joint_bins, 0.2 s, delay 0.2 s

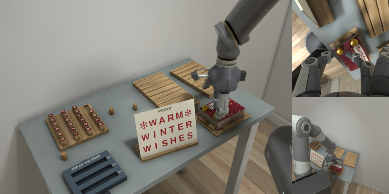R joints 14 10 -45 139 2 40 11, 246 -284 81, 0 0 -100, -1 -100 0, 29, tips 0 -27 176, 30 123 159, 0 25 178, -30 125 157. Torso joints 698. Base. Camera 445 464 692, 5 -80 -60, -100 -4 -2

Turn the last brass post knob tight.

142 128 143 129 127 124 55 49 128 128 128 128 128 128 128 128 128 128 128 128 128 128 128 128
